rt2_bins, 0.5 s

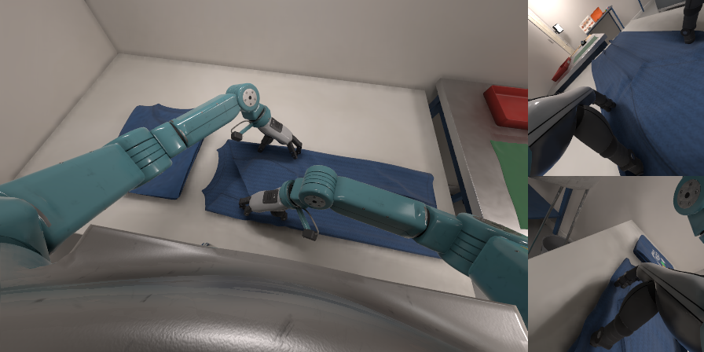R 294 42 17, 0 1 -100, 0 100 1, 94, tips 16 -8 123, 21 96 126, 4 106 126. L 507 33 18, 0 0 -100, 0 100 0, 96, tips 15 12 123, 21 -105 124, 5 -107 125. Base. Camera 122 11 586, 45 8 -89, 18 -98 0

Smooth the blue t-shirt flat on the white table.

0 128 128 128 128 128 128 9 128 128 128 128 128 128 128 128 128 138 128 127 128 128 128 0 128 128 128 128 128 128 127 128 128 128 128 128
